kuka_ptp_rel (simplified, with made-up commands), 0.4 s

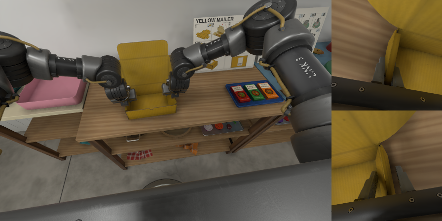R joints 100 12 -123 101 -54 -26 -5, 599 -107 39, 50 3 -87, 4 -100 -1, 40. L joints 94 15 -115 101 -64 -28 -3, 587 125 29, 47 2 -88, 4 -100 0, 9. Torso joints 685. Base. Head -8 55. Camera 118 -9 570, 57 -8 -82, -14 -99 0

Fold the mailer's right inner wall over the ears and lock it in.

R: PTP_REL {A1 0.02, A2 -0.25, A3 0.07, A4 -0.23, A5 -0.43, A6 0.30, A7 0.39}
R: GRIP(7.0)
L: PTP_REL {A1 0.00, A2 0.09, A3 -0.02, A4 0.06, A5 0.07, A6 -0.03, A7 -0.05}
L: GRIP(8.4)
